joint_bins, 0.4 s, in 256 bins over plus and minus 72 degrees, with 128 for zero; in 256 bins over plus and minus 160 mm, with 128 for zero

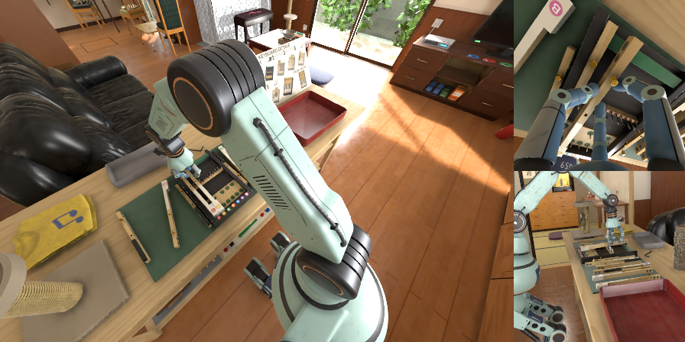R joints -9 30 94 -4 42 102, 519 80 76, 7 -1 -100, -1 -100 1, 27, tips 0 -9 147, 23 14 146, -23 15 146. Torso joints 195. Base. Camera 28 159 673, 41 -40 -82, -70 -71 0

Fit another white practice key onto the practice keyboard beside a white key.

128 128 128 128 128 128 82 128 107 134 142 142 131 115 140 130 128 128 128 128
